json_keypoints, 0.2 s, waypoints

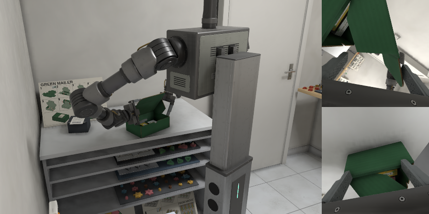R 511 -136 85, -1 43 -90, -100 0 1, 104. L 450 76 165, 27 -96 -10, 39 1 92, 110. Base. Camera -750 969 728, 71 -62 -34, -66 -75 -1
{"right": {"points": [512.2, -187.4, 192.8, 573.2, -135.7, 84.0, 449.6, -135.4, 85.1]}, "left": {"points": [417.3, 190.6, 177.6, 475.3, 76.6, 225.1, 424.6, 75.1, 105.4]}, "base": [0.0, 0.0, 0.000]}

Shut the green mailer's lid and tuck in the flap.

{"right": {"points": [510.3, -186.7, 177.4, 572.8, -137.6, 68.3, 449.2, -137.2, 67.8]}, "left": {"points": [420.7, 190.4, 176.3, 478.7, 76.3, 223.5, 427.8, 74.9, 103.9]}}
